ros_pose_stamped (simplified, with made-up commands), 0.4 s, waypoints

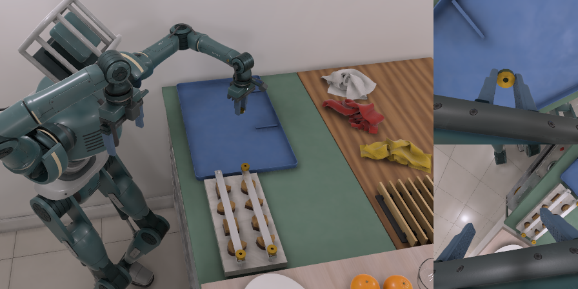R 325 -136 443, 0 0 -100, 0 100 0, 110. L 371 469 122, 0 0 -100, -21 -98 1, 27. Base. Camera 940 -816 1239, -34 65 -68, 88 47 0
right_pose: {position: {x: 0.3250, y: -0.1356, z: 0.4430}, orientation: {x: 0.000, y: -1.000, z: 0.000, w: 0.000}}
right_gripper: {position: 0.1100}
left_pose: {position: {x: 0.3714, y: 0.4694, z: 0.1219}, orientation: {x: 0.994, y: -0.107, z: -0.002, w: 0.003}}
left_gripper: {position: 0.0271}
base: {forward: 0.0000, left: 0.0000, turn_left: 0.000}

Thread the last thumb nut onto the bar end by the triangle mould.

right_pose: {position: {x: 0.3251, y: -0.1358, z: 0.4429}, orientation: {x: 0.000, y: -1.000, z: 0.000, w: 0.000}}
left_pose: {position: {x: 0.3948, y: 0.3511, z: 0.1213}, orientation: {x: 0.980, y: 0.198, z: -0.002, w: 0.002}}
left_gripper: {position: 0.0180}
